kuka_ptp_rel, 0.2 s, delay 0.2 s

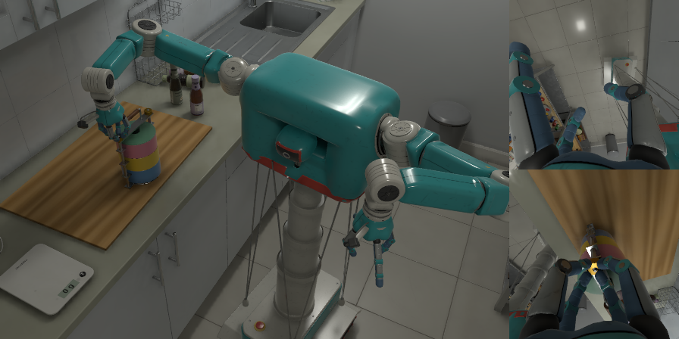R joints 61 97 -55 105 104 -100 169, 356 -489 236, -16 -4 -99, -80 -58 16, 12, tips 0 -14 123, 15 0 123, 0 11 122, -14 0 123. L joints 78 87 -52 119 -70 101 5, 363 345 299, 0 0 -100, 67 -74 0, 43, tips 0 28 123, 96 0 109, 0 -28 123, -96 0 108. Torso joints 522. Base. Camera 1108 555 1167, -62 -43 -66, -59 81 2

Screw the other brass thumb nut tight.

R: PTP_REL {A1 0.88, A2 0.10, A3 0.65, A4 -0.24, A5 0.55, A6 -1.33, A7 -0.83}
R: GRIP(22.9)
R: SET_index({index_x -1.2, index_y 0.0, index_z -0.6})
R: SET_middle({middle_x 0.0, middle_y 1.0, middle_z 0.2})
L: PTP_REL {A1 -0.12, A2 0.18, A3 0.02, A4 0.02, A5 0.01, A6 -0.10, A7 -0.18}
L: GRIP(43.0)
